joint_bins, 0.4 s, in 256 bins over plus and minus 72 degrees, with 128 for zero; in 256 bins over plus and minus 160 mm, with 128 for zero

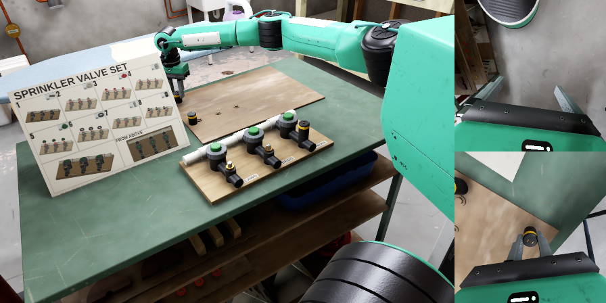R joints 67 75 -68 48 -94 85 -82, 508 -822 45, 1 0 -100, 81 -58 0, 29. L joints 104 59 -87 115 103 -100 58, 500 285 240, 0 0 -100, 0 100 0, 110. Torso joints 516. Base. Camera 575 344 629, -16 -78 -61, -96 26 -8

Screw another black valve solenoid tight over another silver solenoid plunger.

139 130 131 131 122 140 84 49 128 128 128 128 128 128 128 255 128 128 128 128
